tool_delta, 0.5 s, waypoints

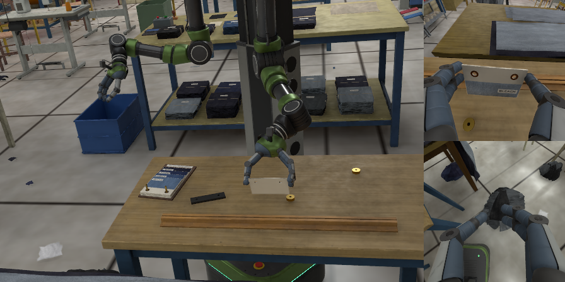R -505 637 1817, -48 74 -47, -70 0 71, 24, tips 0 -21 145, 12 20 147, -12 20 147. L 77 698 1154, -18 47 -86, -97 3 23, 106, tips 0 62 145, 12 -61 146, -12 -61 147. Base. Camera 1670, -5 44 90, 99 12 0

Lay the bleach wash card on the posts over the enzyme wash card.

R500500500500500500501t500500500i500500500m500500500 L463702457495443505496t500498501i500502500m500502501 B500500500
